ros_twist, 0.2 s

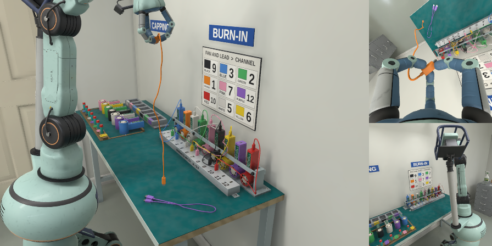R 246 -228 583, 15 -13 -98, 86 50 6, 17, tips 0 -18 132, 14 9 130, -13 7 132. Base. Camera -134 -1077 683, 45 81 -37, 87 -49 -1

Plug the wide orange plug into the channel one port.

twist: {linear: {x: 0.000, y: 0.000, z: 0.000}, angular: {x: 0.00, y: 0.00, z: 0.00}}
gripper: {position: 0.002}
thumb: {thumb_x: 0.000, thumb_y: 0.000, thumb_z: 0.000}
index: {index_x: 0.005, index_y: -0.003, index_z: 0.006}
middle: {middle_x: 0.007, middle_y: 0.003, middle_z: 0.000}
cmd_vel: {linear: {x: 0.000, y: 0.000}, angular: {z: 0.00}}
